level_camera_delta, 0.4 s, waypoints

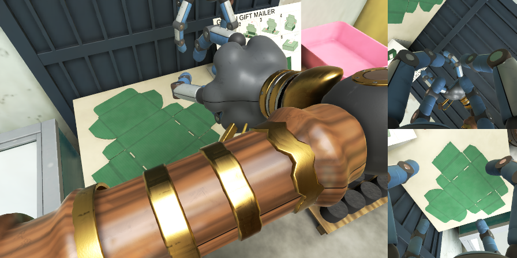R 28 342 612, 0 100 0, -71 0 -70, 147, tips 0 -83 179, 83 0 179, 0 83 179, -83 0 179. L 17 265 336, -44 45 78, -88 -6 -47, 44, tips 0 32 179, 32 0 179, 0 -32 179, -32 0 179. Base. Camera 1530, 0 78 62, 100 0 0

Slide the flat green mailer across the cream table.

R500500500500500500501t500500500i501500500m500501500r500500500 L480552442485529542501i500500500m500500500r500500500 B500500500
